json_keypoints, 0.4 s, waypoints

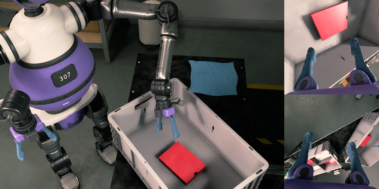R 521 -260 496, 0 0 -100, 0 100 0, 100. L 584 242 180, 46 -21 -86, 89 11 45, 100. Camera 1204 -295 1396, -54 36 -76, 61 79 -5
{"right": {"points": [521.0, -260.4, 615.8, 520.9, -320.4, 495.8, 521.0, -200.4, 495.8]}, "left": {"points": [528.4, 266.6, 283.5, 637.0, 248.1, 206.9, 530.5, 235.0, 153.1]}}

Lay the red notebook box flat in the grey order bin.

{"right": {"points": [520.9, -260.2, 615.8, 520.8, -320.2, 495.8, 521.0, -200.2, 495.8]}, "left": {"points": [526.2, 266.1, 370.9, 631.4, 246.4, 290.1, 522.8, 233.9, 240.7]}}
